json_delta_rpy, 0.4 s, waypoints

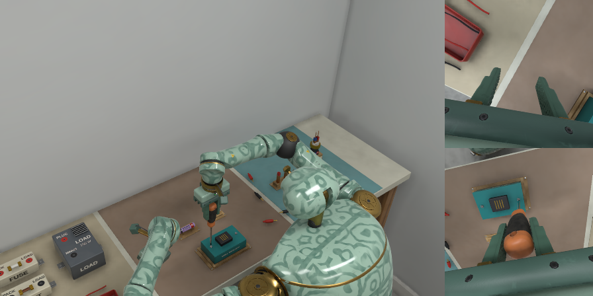R 456 70 221, 0 0 -100, 10 99 0, 33. L 489 303 135, 34 5 -94, 16 -99 0, 55. Base. Camera -365 853 1373, 56 -56 -61, -70 -72 2

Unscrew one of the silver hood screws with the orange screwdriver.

{"right": {"position": {"x": 1.2, "y": -0.1, "z": -0.1}, "rotation": {"roll": 0.0, "pitch": 0.0, "yaw": -53.5}, "grip": 0.00}, "left": {"position": {"x": 0.3, "y": -0.3, "z": -0.5}, "rotation": {"roll": 0.1, "pitch": 0.4, "yaw": 0.4}}, "base": {"forward": -0.1, "left": 0.1, "turn_left": 0.0}}
